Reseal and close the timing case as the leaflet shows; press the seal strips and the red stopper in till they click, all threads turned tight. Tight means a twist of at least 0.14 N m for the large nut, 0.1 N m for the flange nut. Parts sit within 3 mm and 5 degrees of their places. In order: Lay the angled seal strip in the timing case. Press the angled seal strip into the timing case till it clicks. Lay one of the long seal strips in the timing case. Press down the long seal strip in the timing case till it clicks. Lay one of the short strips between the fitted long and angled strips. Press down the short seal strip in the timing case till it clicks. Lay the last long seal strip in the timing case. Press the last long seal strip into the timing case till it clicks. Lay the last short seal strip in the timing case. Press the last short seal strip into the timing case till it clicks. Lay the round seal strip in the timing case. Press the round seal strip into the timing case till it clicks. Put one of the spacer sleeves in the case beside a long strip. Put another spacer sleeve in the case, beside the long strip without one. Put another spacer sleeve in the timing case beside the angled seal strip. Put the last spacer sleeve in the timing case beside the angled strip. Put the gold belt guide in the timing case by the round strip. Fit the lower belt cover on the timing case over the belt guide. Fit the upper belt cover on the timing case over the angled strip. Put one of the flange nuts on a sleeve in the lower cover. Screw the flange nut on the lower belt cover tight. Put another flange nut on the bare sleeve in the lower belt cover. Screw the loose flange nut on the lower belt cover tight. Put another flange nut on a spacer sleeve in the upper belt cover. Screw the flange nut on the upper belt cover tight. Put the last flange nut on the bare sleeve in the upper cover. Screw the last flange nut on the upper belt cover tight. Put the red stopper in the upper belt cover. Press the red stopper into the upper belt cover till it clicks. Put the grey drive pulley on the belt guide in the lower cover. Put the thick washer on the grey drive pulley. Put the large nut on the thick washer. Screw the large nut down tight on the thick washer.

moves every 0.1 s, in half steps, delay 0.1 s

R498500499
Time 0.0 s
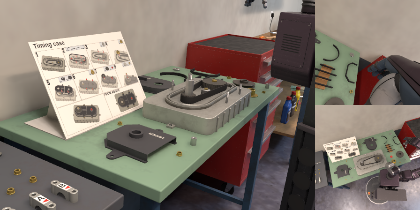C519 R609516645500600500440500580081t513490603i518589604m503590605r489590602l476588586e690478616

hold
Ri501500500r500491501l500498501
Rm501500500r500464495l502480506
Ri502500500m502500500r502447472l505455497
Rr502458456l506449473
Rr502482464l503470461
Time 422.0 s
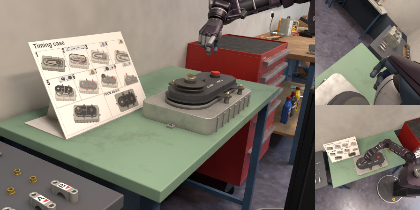C519 R550552536500600500456500410034t512508591i513571592m505537562r492534555l483533550e571525621

done
